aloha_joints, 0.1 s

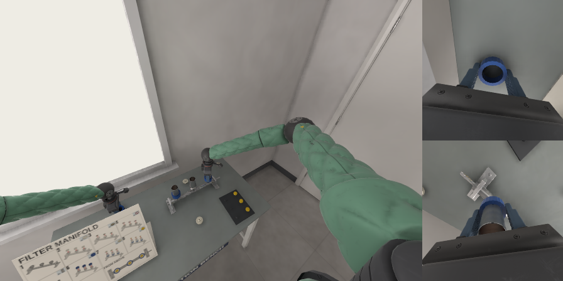R joints 81 34 -117 89 82 -58 -14, 791 -180 914, 0 0 -100, -95 30 0, 54. L joints 75 48 -119 83 -97 48 -38, 757 416 819, 0 0 -100, -98 -20 0, 55. Torso joints 934. Base. Camera 153 -22 1709, 78 -22 -59, -27 -96 0
[1.309, 0.845, -2.082, 1.446, -1.699, 0.843, -0.670, 0.50, 1.418, 0.601, -2.039, 1.551, 1.428, -1.014, -0.244, 0.49, 0.934, 0.000, 0.000, 0.000]

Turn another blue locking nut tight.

[1.307, 0.844, -2.082, 1.444, -1.698, 0.842, -0.671, 0.41, 1.400, 0.606, -2.010, 1.548, 1.416, -1.031, 0.233, 0.40, 0.935, 0.000, 0.000, 0.000]
